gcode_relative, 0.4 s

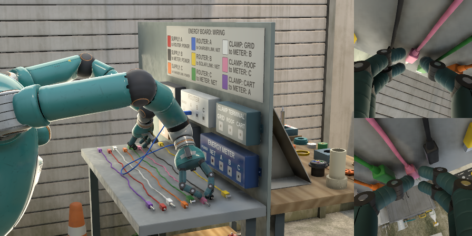R 563 -290 23, 4 -67 -74, 93 -25 28, 5, tips 0 -7 141, 12 15 146, -12 14 146. L 565 338 21, 4 67 -74, -93 -25 -28, 18, tips 0 18 145, 12 -18 147, -12 -18 147. Base. Camera 27 -1535 510, 34 92 -19, 94 -35 -1

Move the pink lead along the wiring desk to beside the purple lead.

T1 G91 G1 X-0.1 Y-0.2 Z-0.3 A0.0 B0.0 C0.0 S25.0
T1 M100 (thumb) 0.0 -8.8 2.0
T1 M100 (index) 0.0 -1.7 -0.6
T2 G91 G1 X0.9 Y0.5 Z-0.3 A0.0 B0.0 C0.0 S19.8
